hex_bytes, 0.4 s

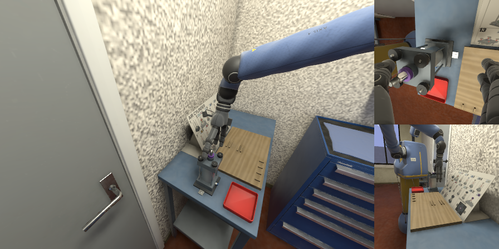R 117 436 459, -19 94 -29, 51 35 79, 152, tips 0 -88 178, 15 91 178, -15 91 178. Base. Camera 619, 0 56 83, 100 0 0

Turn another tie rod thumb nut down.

7FE7F87EE8008008000008007F07FD800800800800800800800800800
